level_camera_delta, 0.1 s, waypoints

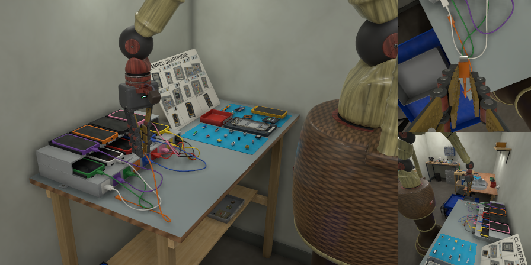R -151 460 942, 0 100 0, 79 0 62, 15. Base. Camera 662, 0 40 91, 100 -1 0

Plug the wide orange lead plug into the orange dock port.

R544416520500526499486 B500500500
